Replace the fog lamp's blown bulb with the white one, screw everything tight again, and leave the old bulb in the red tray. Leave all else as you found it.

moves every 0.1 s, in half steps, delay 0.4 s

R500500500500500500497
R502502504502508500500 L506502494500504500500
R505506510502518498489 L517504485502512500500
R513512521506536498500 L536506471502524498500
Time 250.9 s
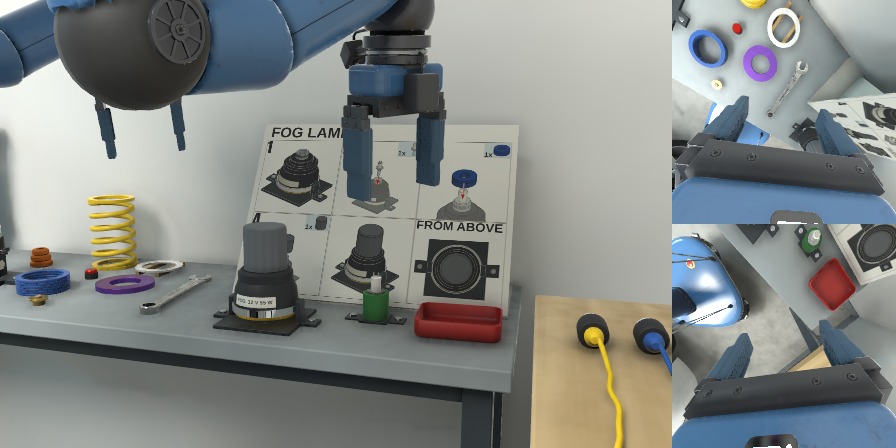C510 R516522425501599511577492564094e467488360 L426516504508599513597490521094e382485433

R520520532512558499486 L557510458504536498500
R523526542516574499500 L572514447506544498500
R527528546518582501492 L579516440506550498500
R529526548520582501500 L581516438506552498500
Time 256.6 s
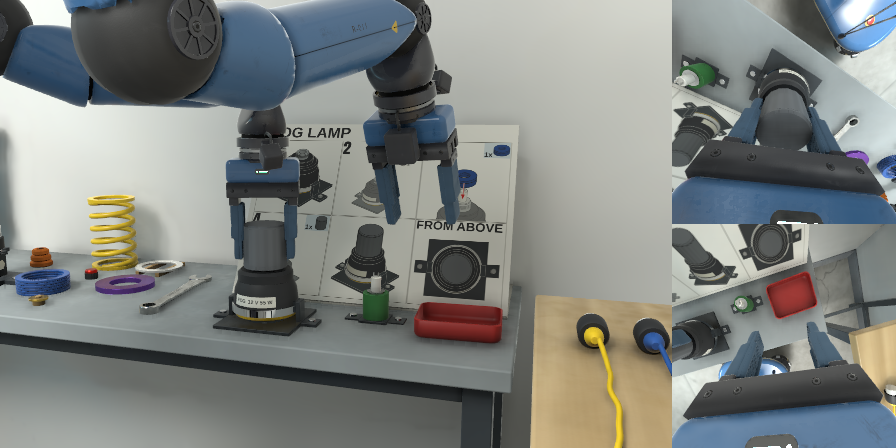C510 R526532443519595526591493459062e468487364 L476549466500600500401500486058e406479429

L500504502500396500500
L500504502500396500500
L500504502500396500513
L498504502500422500500
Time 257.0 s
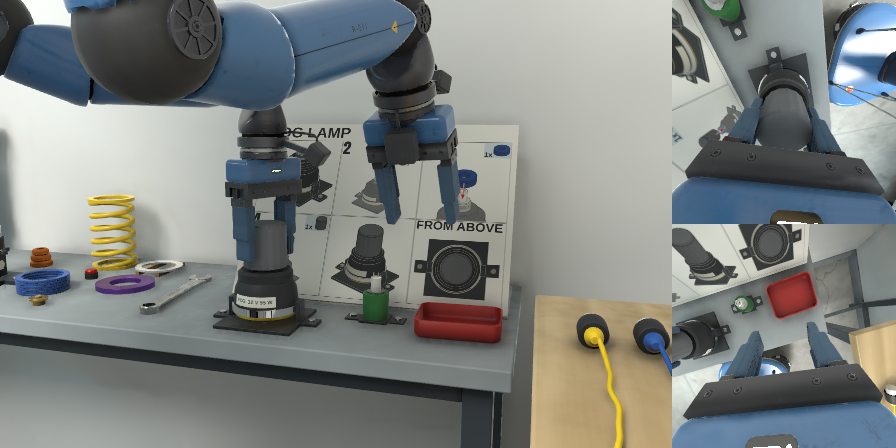C510 R526532443519595526591493459062e468487364 L476549466500600500439500421058e406478429

L498504500500466500500
L500504500500492500500
L500500500
L500498500500528500500
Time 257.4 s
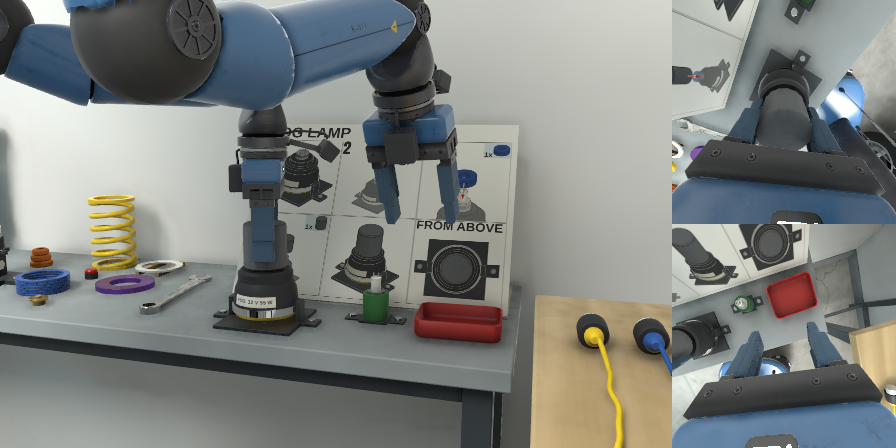C510 R526532443519595526591493459062e468487364 L476549467500600500512500401058e406478429

L498500500500574500500
L500500500500602500500
L500500500500608500500
L500498500500608500500
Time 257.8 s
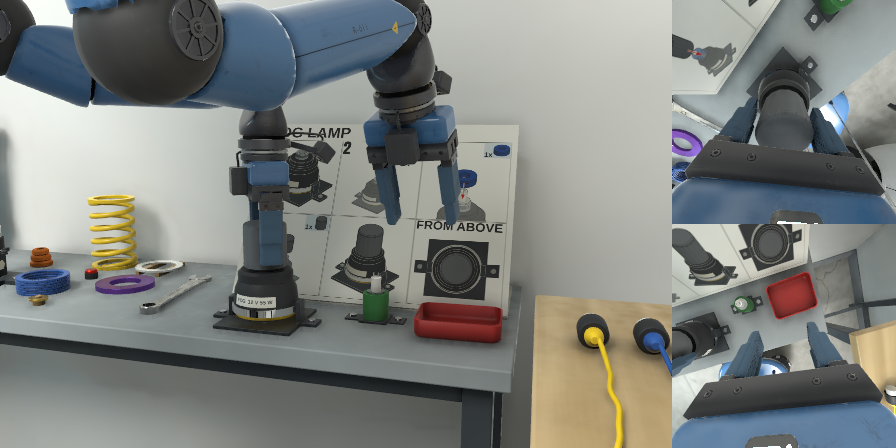C510 R526533443519595526591493459062e468487364 L476550467500600500527500404071e406478429

L500498500500610500500
L500500500500610500500
L500500500500608500500
L498500500498610500500
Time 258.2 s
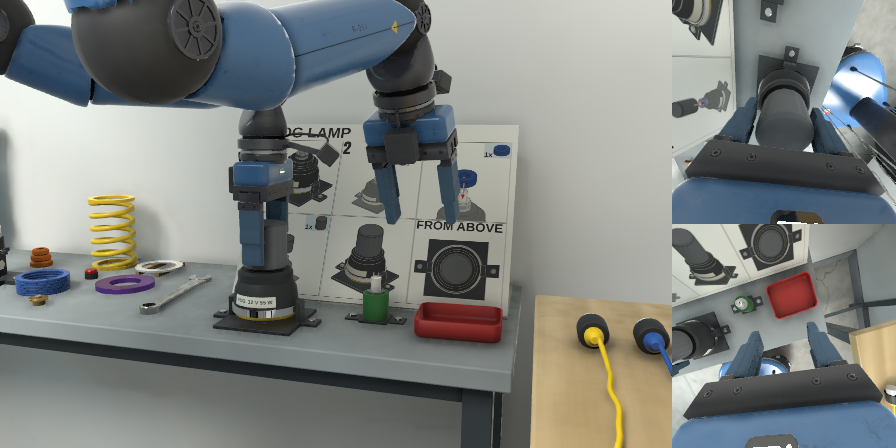C510 R526532443519595526591493459062e468487364 L476550467500600500461500408071e406478429

L498500500498610500500
L500500500500608500500
L500498498500608500500
L500498498500610500500
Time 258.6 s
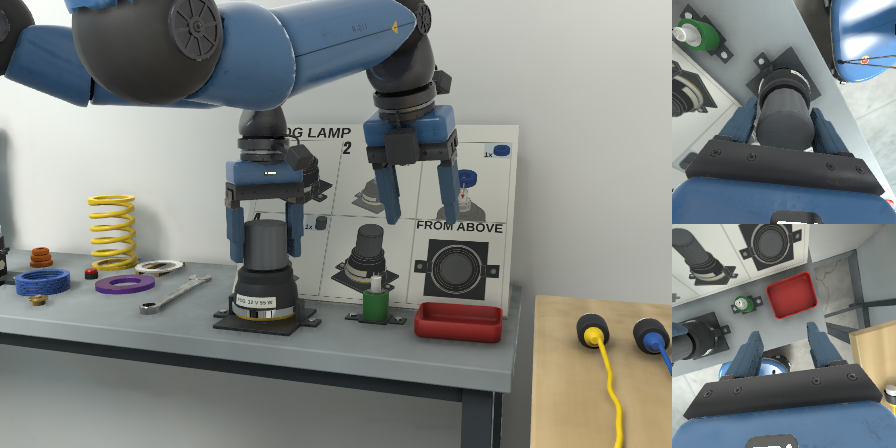C510 R526532443519595526591493459062e468487364 L476550467500600500406500467071e406478429

L500500500500610500500
L500500500500610500500
L500500500500610500500
L500500500500608500500
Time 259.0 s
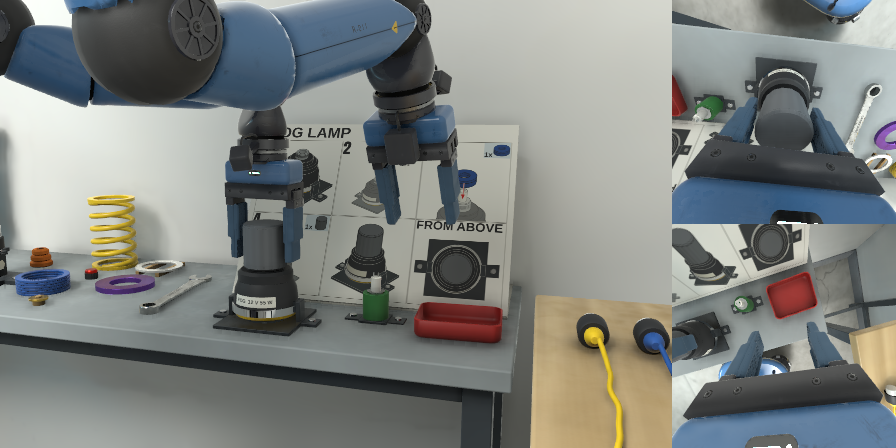C510 R526533443519595526591493459062e468487364 L476550467500600500412500548071e406478429

L500500500500608500500
L500498500500610500500
L500498500500610500460
L498500500500580500460
